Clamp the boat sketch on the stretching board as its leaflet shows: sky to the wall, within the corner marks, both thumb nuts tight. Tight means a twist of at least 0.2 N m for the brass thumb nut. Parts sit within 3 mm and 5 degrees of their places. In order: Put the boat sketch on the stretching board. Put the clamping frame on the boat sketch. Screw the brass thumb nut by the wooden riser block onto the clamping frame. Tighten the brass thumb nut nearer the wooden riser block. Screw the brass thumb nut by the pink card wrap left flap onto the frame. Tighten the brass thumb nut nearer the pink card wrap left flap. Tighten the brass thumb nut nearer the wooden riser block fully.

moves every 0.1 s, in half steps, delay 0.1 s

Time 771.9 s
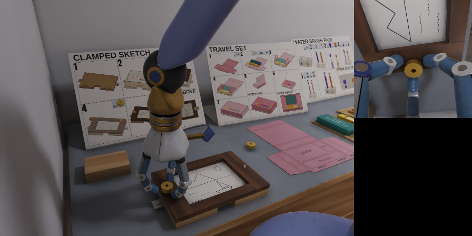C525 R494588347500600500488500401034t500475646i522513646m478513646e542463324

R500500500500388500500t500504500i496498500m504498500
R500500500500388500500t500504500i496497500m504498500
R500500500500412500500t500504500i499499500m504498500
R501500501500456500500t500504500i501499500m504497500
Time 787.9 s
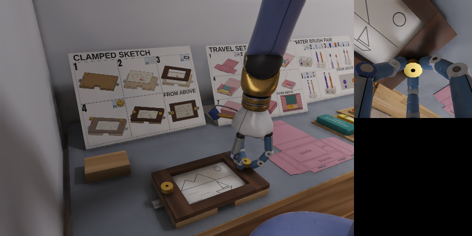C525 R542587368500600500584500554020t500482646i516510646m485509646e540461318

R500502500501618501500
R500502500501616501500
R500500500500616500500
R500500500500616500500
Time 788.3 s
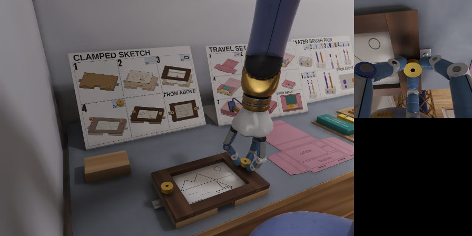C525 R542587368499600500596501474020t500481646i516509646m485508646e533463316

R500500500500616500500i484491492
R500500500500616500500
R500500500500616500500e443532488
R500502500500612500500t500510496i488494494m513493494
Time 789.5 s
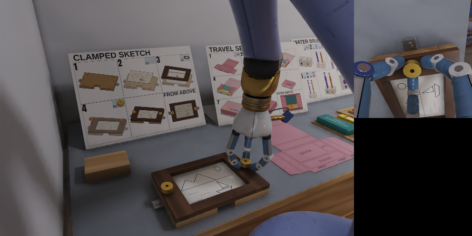C525 R542587368500600500473500404028t500477646i519511646m482510647e515473312

R500500500500476500500m497501500
R500500500500432500500i501501500
R500500500500400500500t500499500i502501500
R500500500501388499500m499501500
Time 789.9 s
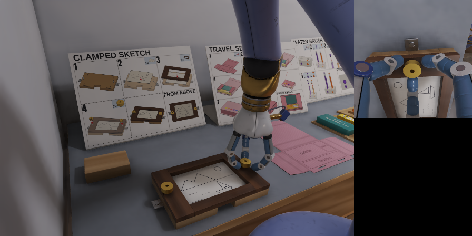C525 R542587368500600500494500400032t500476646i520512646m479512646e517472312

R500498500501388499500
R500498500500388500500
R501498501499388499500
R500500503499388499500
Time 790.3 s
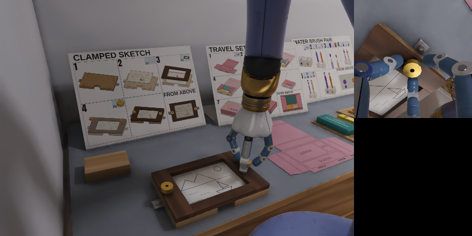C525 R542587368500600500568500427034t500475646i522512646m478512646e527466314

R499500501500390500500
R500500500500388500500
R501498499500388500500
R500498500500388500500
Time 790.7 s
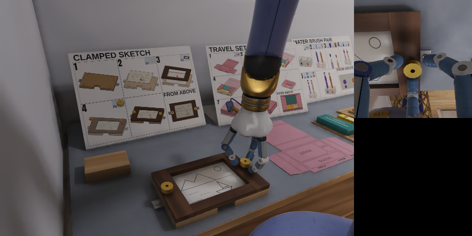C525 R542587369500600500600500499035t500475646i522512646m478512646e535462317

R500500500500388500500
R500500500500388500500
R500500500499388499500
R501498501499390499500
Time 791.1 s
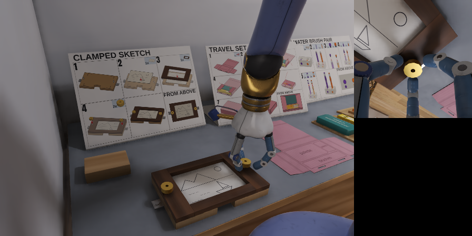C525 R542587368500600500569500572035t500475646i522512646m478512646e542460319

R500498503500390500500
R500500500500388500500
R500500500500388500500
R500500500500388500500
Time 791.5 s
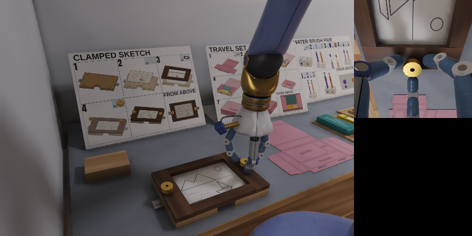C525 R542587369500600500496500600035t500475646i522512646m478512646e548459320

R500498500500388500500
R500498500499388499500e513500504
R500500500499390499500
R500500500500388500500
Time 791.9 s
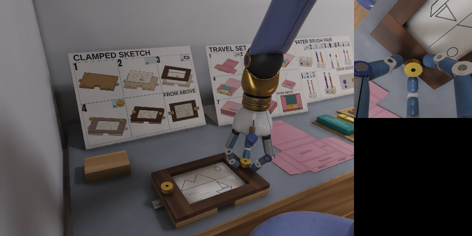C525 R542587369500600500425500566035t500475646i522512646m478512646e552459321

R501500501500388500500
R500500500501388499500
R500500500501388499500t500504500i496498500m503498500
R500498500500388500500
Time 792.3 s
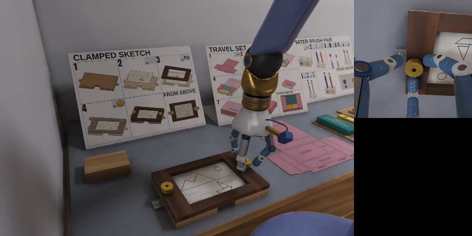C525 R542587369500600500400500491035t500475646i522512646m478512646e556459323

R500498500500388500500t500504500m503498500
R500500500500388500500t500504500i496498500m503498500
R500500500500412500500t500504500i501500500m503498500
R501500501500456500500t500504500m503498500
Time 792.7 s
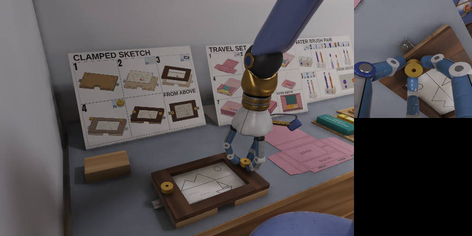C525 R542587369500600500438500422026t500480646i518511646m481510646e560459324

R500500500500512500500t500501500i498499500m501500500
R500500500500568500500t500505498i491495497m507497497
R500500500500604500500t500508496i487492494m512494494
R500500500500616500500t500511494i485492492m514491492
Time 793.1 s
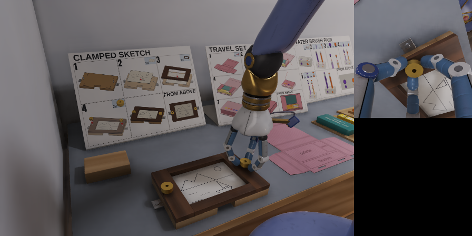C525 R542587369500600500437500423023t500482647i518510647m483510646e560459324

R500498500500618500500t500512494i483492491m515490491
R500498500500618500500t500512494i482492491m515489491
R500498500500616500500
R499498501500616500500m514490492
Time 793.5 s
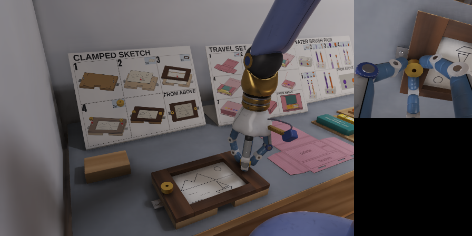C525 R542587369500600500400500496021t500483646i518509646m485510645e556459323

R499498501501616501500e474500492
R499498501501616501500
R499498501501616501500
R500498503499616501500
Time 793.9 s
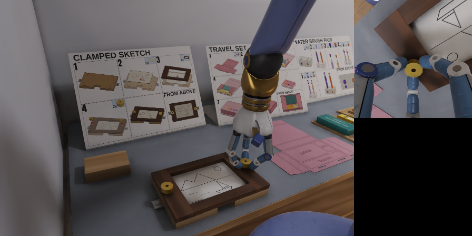C525 R542587369500600500430500571021t500482646i517508646m484509645e551459321

R500498503499618501500
R500498503500616500500
R500498503501616499500i483494492m513490492
R500498503501616501500
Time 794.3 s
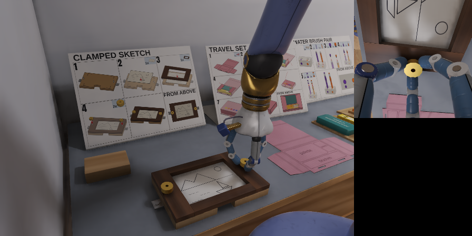C525 R542587369500600499506501600021t500482646i517508646m484508645e546460320

R500498503501616501500
R501498501500616500500
R501498501500616500500
R501498501500616500500
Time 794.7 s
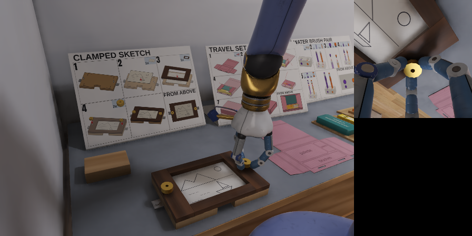C525 R542587369500600500578501563021t500482646i516509646m483507646e541461319

R501498501501616499500t500514493i486492492m516492491e460512484
R501498501501616499500
R501498501500616500500
R501498501501616501500
